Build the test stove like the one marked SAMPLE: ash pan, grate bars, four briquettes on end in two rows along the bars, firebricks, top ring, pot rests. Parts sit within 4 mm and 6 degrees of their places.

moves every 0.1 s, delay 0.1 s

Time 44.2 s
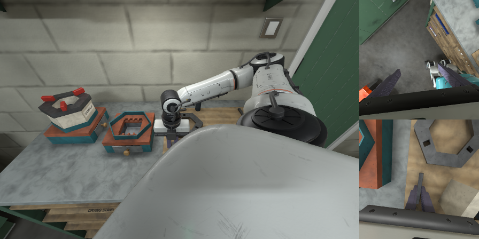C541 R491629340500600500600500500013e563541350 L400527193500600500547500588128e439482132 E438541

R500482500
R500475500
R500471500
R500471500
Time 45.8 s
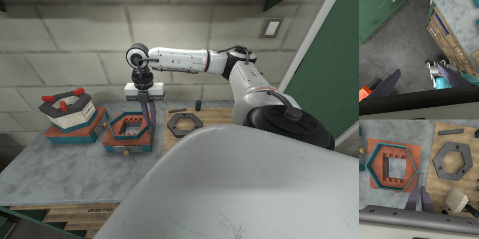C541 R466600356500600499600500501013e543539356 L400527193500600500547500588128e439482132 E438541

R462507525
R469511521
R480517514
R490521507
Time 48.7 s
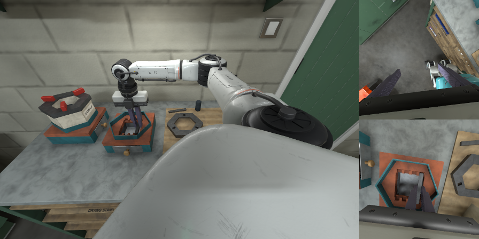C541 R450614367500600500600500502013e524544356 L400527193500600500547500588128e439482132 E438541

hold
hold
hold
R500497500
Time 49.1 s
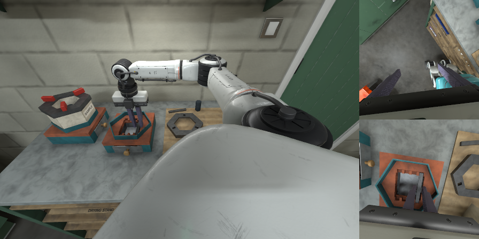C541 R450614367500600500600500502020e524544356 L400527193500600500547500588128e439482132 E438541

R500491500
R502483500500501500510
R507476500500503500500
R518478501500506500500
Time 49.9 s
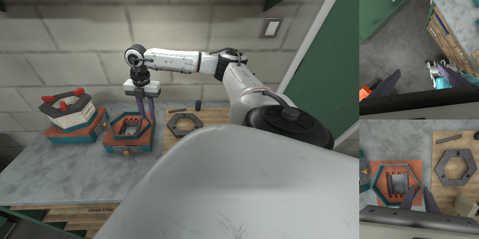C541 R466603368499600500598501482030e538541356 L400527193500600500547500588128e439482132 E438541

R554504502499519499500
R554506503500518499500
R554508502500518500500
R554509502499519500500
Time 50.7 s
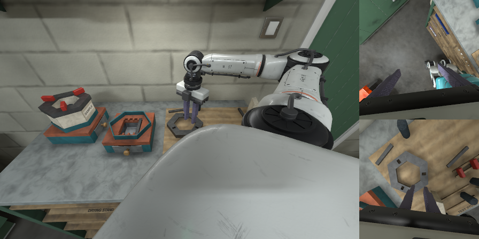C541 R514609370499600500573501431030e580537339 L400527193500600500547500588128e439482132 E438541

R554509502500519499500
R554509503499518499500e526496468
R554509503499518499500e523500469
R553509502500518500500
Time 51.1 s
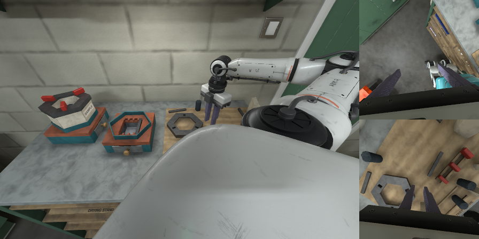C541 R541613370500600500547500412030e596535321 L400527193500600500547500588128e439482132 E438541

R551509502501518500500
R543508502500515499500
R530505502500511499500
R517503501500506499500
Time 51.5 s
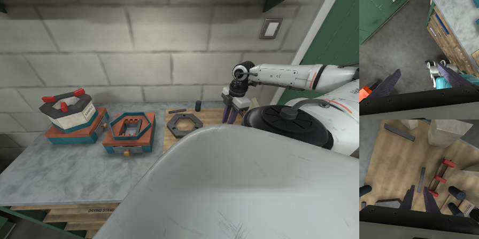C541 R559617371499600500526500403030e601534311 L400528193500600500547500588128e439482132 E438541

R507501500
hold
R500500500500500500500
hold
hold
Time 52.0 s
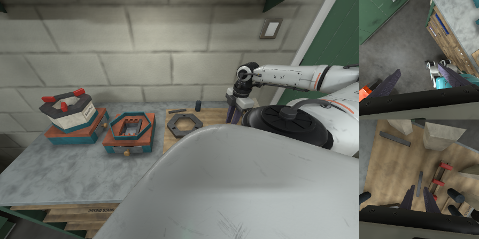C541 R561618371500600500524500403030e602533310 L400528193500600500547500588128e439482132 E438541

hold
hold
R500505500
R500512500e499504502
R500520500e499507503
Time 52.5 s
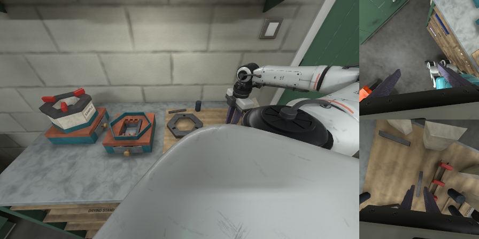C541 R561619371500600500524500403030e602533310 L400528193500600500547500588128e439482132 E438541

R500524499e498508505
R499521499
R500515500
R500508500
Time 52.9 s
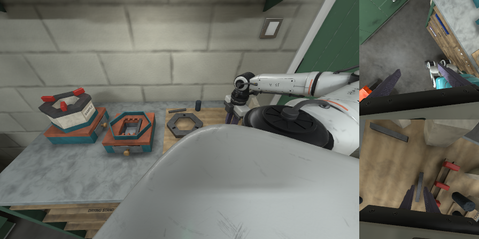C541 R561628371500600500524500403030e601535312 L400527193500600500547500588128e439482132 E438541

R500504500
R500502500
hold
hold
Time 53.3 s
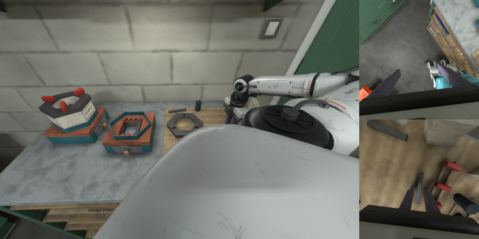C541 R561630371500600500524500403030e601536313 L400527193500600500547500588128e439482132 E438541

R500500500500500500470
hold
hold
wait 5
R500495500
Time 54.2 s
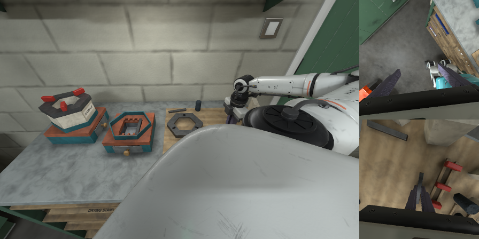C541 R561630371500600500524500403013e601536313 L400527193500600500547500588128e439482132 E438541

R499490500
R496483500500499500500
R490479499500497500500
R477480499500493500500e497499506
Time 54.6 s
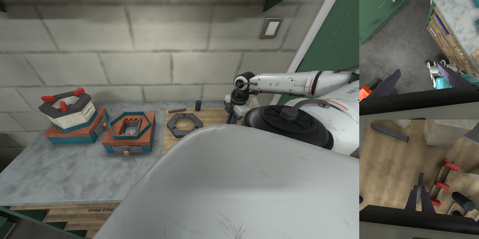C541 R560624371500600500525500403013e601534312 L400527193500600500547500588128e439482132 E438541

R464483499500488500500e491502517
R455485499500485500500e488502522
R451487498500484500500e484503527
R450489497500483500500
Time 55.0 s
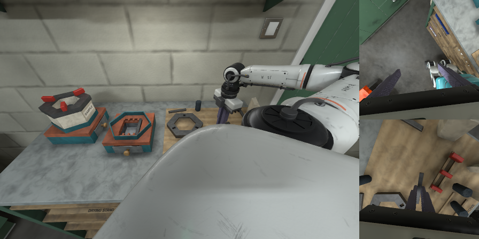C541 R543617370500600500543500410013e596535321 L400527193500600500547500588128e439482132 E438541

R449488498500483500500
R449489497499484500500
R449488498500484501500
R450488499500483501500e468507529
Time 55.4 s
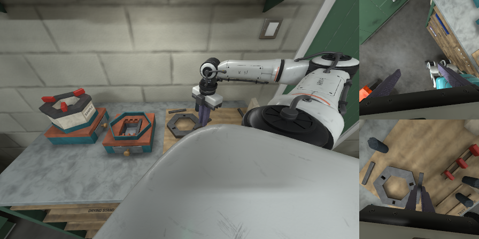C541 R524613369501600500562500421013e587536332 L400528193500600500547500588128e439482132 E438541

R450488498500483500500e465507528
R449487498500484500500e462506527
R449488498500484501500
R449488498500483501500
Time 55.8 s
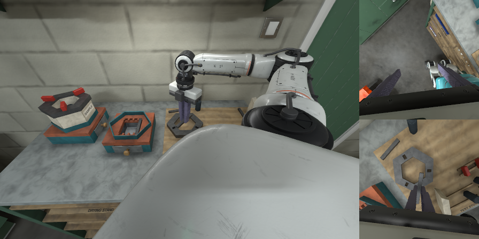C541 R501607369501600500580499440013e572538345 L400527193500600500547500588128e439482132 E438541

R450488498500483500500
R450489498500484500500
R449492498500484501500
R449495498501483501500e453498510
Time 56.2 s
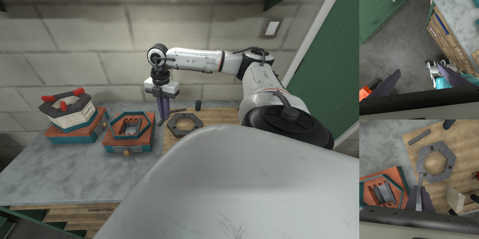C541 R479602368501600499593499462013e552539354 L400527193500600500547500588128e439482132 E438541

R449498498501483501500e451496507
R449501498500483501500
R452506498500484501500
R462515499501488501500
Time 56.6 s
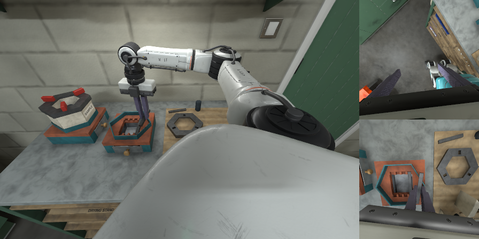C541 R456601367500600499599499488013e530539357 L400527193500600500547500588128e439482132 E438541

R474521500501491501500
R486519500
R495513500500498500500
R499506500
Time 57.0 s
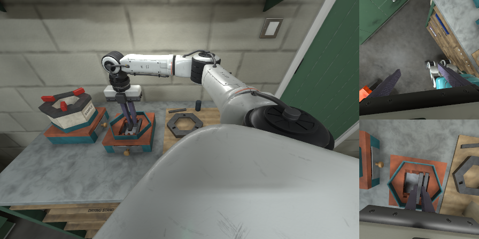C541 R444609367500600500600500502013e518542355 L400527193500600500547500588128e439482132 E438541

hold
R500500500
hold
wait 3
R501502500
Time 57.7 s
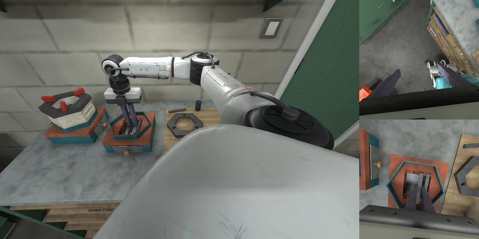C541 R443610367500600500600500502013e517542355 L400527193500600500547500588128e439482132 E438541

R501504501
R501506501
R501506501
R500505500
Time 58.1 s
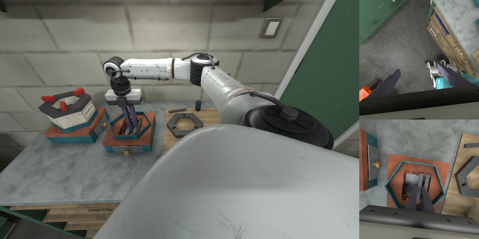C541 R444613367500600500600500502013e518543355 L400527193500600500547500588128e439482132 E438541

R500504500500501501500
R500503500
R500501500500500500500
hold
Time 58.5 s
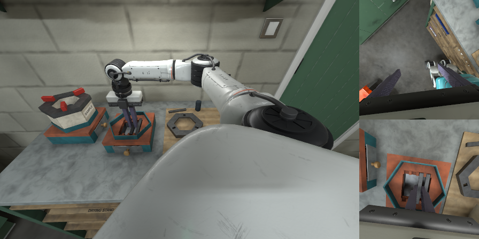C541 R444614367500600500600500502013e518544355 L400527193500600500547500588128e439482132 E438541

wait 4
R500500500500500500510
R500500500500500500507
hold
hold
hold
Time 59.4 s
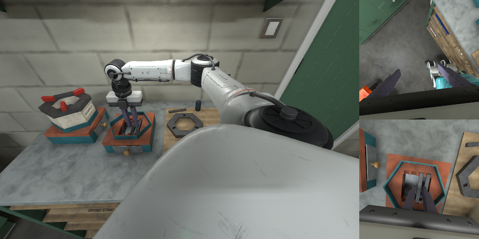C541 R444614367500600500600500502023e518544355 L400527193500600500547500588128e439482132 E438541

hold
R500497500
R501492500
R505484502500500500510
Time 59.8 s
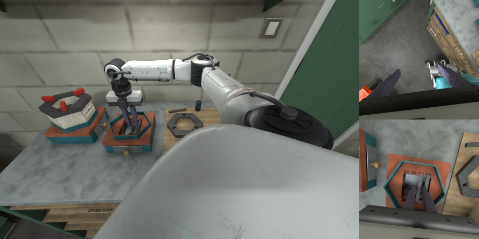C541 R444613367500600500600500502020e518543355 L400527193500600500547500588128e439482132 E438541

R513477505
R524477508501500500500
R536483512
R544490516501500500500
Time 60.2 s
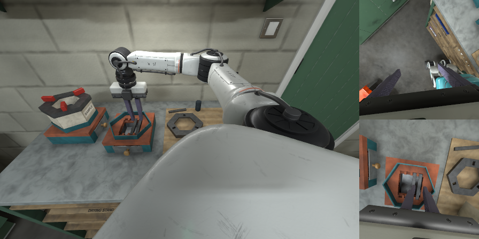C541 R452604370499600501600500502030e524541356 L400527193500600500547500588128e439482132 E438541

R548496517502499500500
R549499517502499499500
R549499517501500499500
R549499517501500499500
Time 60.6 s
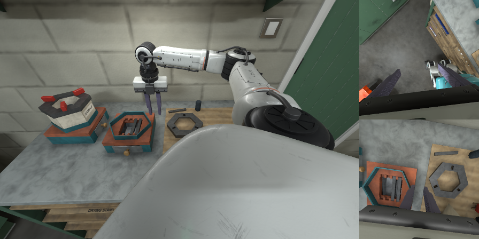C541 R475602378499600504600500503030e548539355 L400527193500600500547500588128e439482132 E438541

R549499517502500500500
R549499517
R549499517501499500500
R549499517502499499500
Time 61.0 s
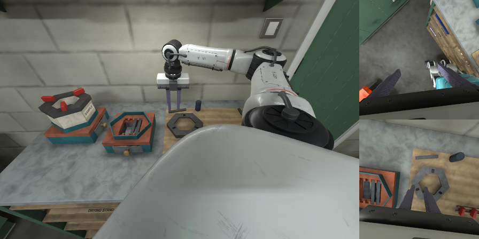C541 R497602385499600506600501503030e565538348 L400527193500600500547500588128e439482132 E438541

R549499518
R549499518502500500500e529500483
R550499517e528501481
R550499517502500500500e524500482
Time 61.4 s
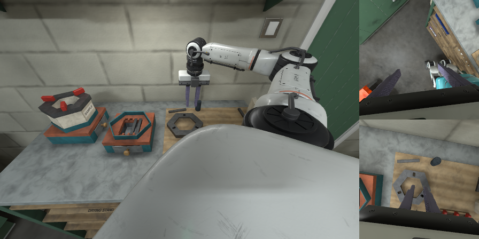C541 R516601392499600509600501504030e576537342 L400527193500600500547500588128e439482132 E438541

R549499517502500499500e520499483
R549499517502500499500e517500485
R549499517
R549499517502499500500
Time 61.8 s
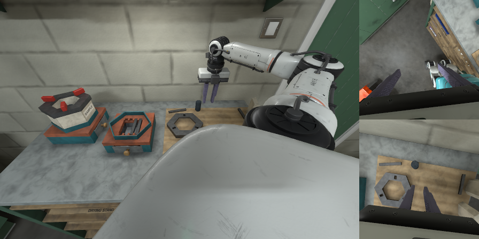C541 R541601401499599511600500504030e587538333 L400528193500600500547500588128e439482132 E438541

R549499518
R549499518502500500500
R549499517502500499500e506501493
R549499517502500499500e504503495
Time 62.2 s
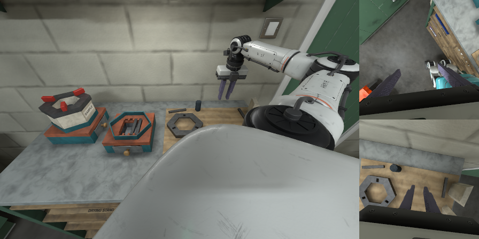C541 R560601407499599513600501505030e590537329 L400527193500600500547500588128e439482132 E438541

R549499518502500500500e501501498
R548499517502500500500e499501501
R546499516502500499500e496502504
R538499514502499499500
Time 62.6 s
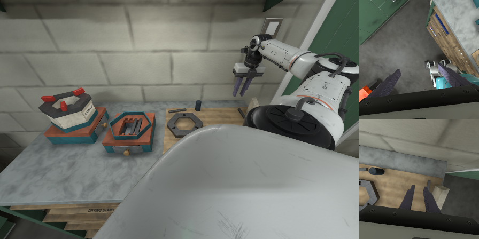C541 R584600415499599516600501505030e590538330 L400527193500600500547500588128e439482132 E438541

R526499510
R515500506
hold
R501500500
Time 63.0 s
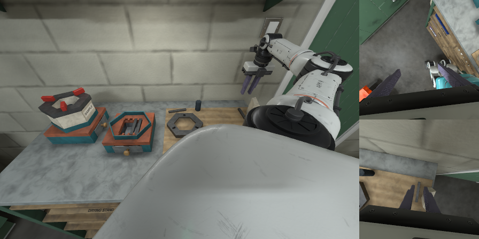C541 R592600418499599517600500506030e588538332 L400527193500600500547500588128e439482132 E438541

hold
hold
R500500500501500500500
hold
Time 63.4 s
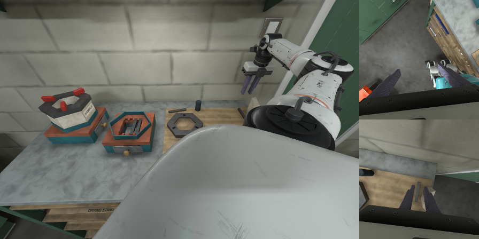C541 R592600418499599517600500506030e588538332 L400527193500600500547500588128e439482132 E438541

hold
hold
R499508501
R500518501
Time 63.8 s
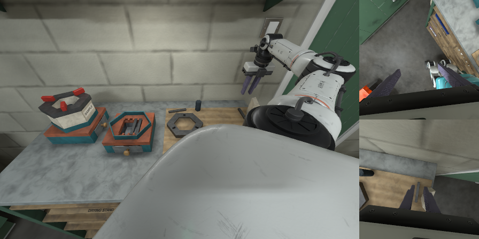C541 R592601418499598518600500506030e588538331 L400527193500600500547500588128e439482133 E438541

R500529501
R500538501
R500541501
R501540501500501500500e495513504
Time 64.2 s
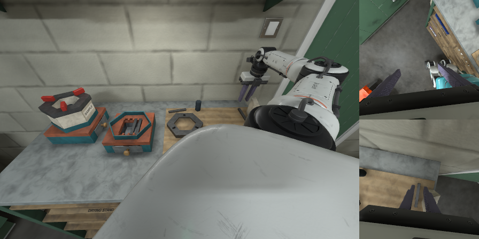C541 R592614418499598518600500506030e588540332 L400527193500600500547500588128e439482132 E438541

R501533500
R500525500
R500515500
R499507500
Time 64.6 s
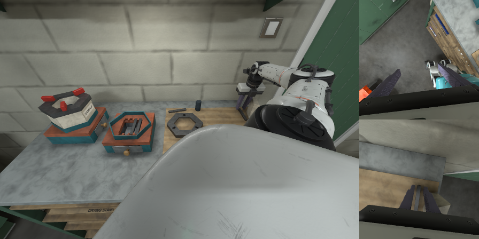C541 R592628419499598518600500505030e585545334 L400527193500600500547500588128e439482132 E438541

R500502500
hold
R500500500
R500500500499500500470
hold
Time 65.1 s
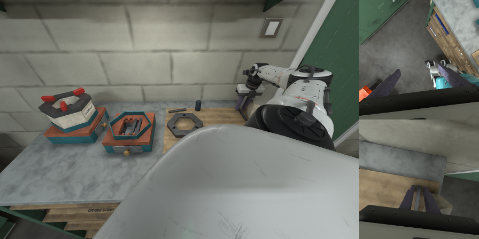C541 R592629419499598518600500505030e585545334 L400527193500600500547500588128e439482132 E438541

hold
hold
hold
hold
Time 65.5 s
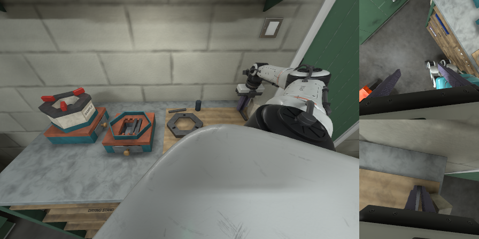C541 R592629419499599517600500505013e585545335 L400527193500600500547500588128e439482132 E438541

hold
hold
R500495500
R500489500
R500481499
